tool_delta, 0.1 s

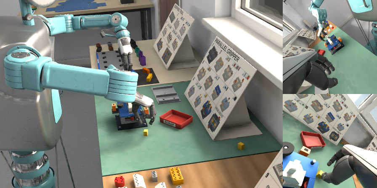R -29 716 1281, 5 100 -1, 98 -5 -20, 14, tips 15 26 125, 16 67 125, 6 44 74. L -110 640 1664, 0 100 1, -34 -1 94, 20, tips 15 -29 124, 24 -64 126, 6 -65 125. Base. Camera 773, -3 42 91, 100 6 0

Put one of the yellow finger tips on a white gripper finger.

R496498512500500500499t500501500i500500500m500500500 L500500501500500500501t500500500i500500500m500500500 B500500500
